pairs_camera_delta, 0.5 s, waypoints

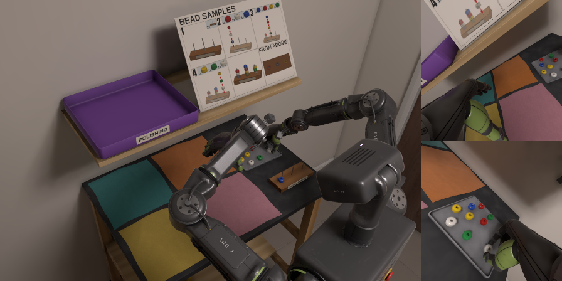R 243 32 1659, -2 77 64, -71 -47 53, 7, tips 16 30 124, 15 61 126, 7 44 66, -9 41 58, -21 40 53. L 50 62 1292, -2 76 65, 71 47 -53, 96, tips 15 12 123, 21 -106 124, 4 -106 125, -13 -107 122, -28 -104 102. Base. Camera 1119, 2 -76 -65

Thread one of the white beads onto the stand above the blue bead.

R: position x=+2 y=-17 z=-19 grip=-7 thumb thumb_x=+1 thumb_y=+11 thumb_z=-3 index index_x=+2 index_y=-12 index_z=-4 middle middle_x=+0 middle_y=+1 middle_z=-2 ring ring_x=-1 ring_y=+1 ring_z=-1 little little_x=+0 little_y=+1 little_z=-2 | L: position x=+0 y=+0 z=+0 rotation rx=+0.1 ry=+0.0 rz=+0.0
